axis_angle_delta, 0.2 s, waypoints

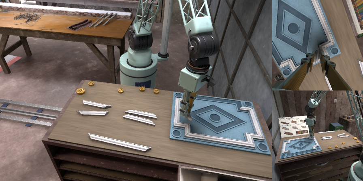R 687 38 101, 0 -2 -100, 52 -85 2, 24. Base. Camera 1277 -378 786, -74 21 -64, 26 96 1

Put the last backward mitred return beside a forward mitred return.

position: -0.5 5.8 0.0; rotation: 0.12 0.03 -0.99 9.6; gripper: 1.5
base: 0.0 0.0 0.0
